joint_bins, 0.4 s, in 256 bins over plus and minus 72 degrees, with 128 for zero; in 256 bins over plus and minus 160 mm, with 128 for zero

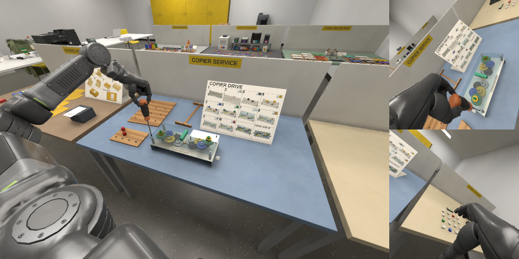R joints -30 63 45 131 58 -53 22, 405 -411 223, 42 2 -91, 91 5 42, 96, tips 15 -12 123, 21 106 124, 4 106 125, -13 107 122, -28 104 102. L joints 83 96 -60 89 104 -76 -22, 381 560 291, -1 0 -100, -96 28 1, 12, tips 14 -26 124, 15 -61 125, 7 -45 62, -11 -43 56, -22 -42 51. Torso joints 290. Base. Head 37 38. Camera 79 53 590, 60 47 -64, 60 -80 -2

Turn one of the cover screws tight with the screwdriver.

128 128 128 128 128 128 128 255 128 128 128 128 128 128 128 128 128 128 128 128 128 128 128 131 128 126 152 77 116 227 0 129 128 129 128 128 128 128 128 128 128 128 128 128 128 128 128 128 128 128 128 128
